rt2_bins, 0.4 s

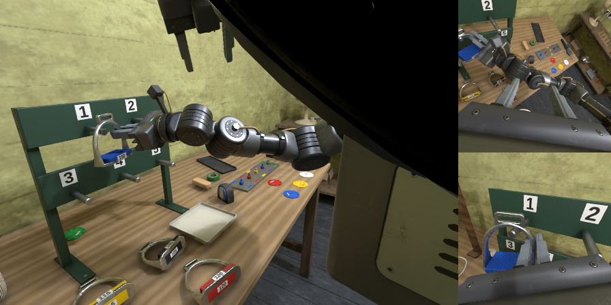R 684 113 1099, 85 51 -12, 52 -80 31, 9. L 423 29 1258, 47 -50 -73, -54 -81 21, 61. Base. Camera 86 312 1229, 68 -66 -32, -70 -71 -2

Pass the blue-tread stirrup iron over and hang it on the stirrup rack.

0 151 134 123 132 116 96 255 128 128 128 128 128 128 114 128 128 128
